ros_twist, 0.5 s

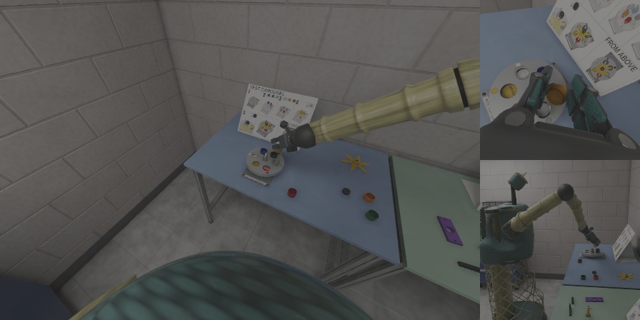R 774 60 952, 58 41 -70, 59 -81 1, 38. Camera 127 27 1466, 66 24 -71, 34 -94 0

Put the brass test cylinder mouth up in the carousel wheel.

twist: {linear: {x: -0.120, y: 0.166, z: -0.040}, angular: {x: -0.07, y: 0.09, z: 0.45}}
gripper: {position: 0.026}
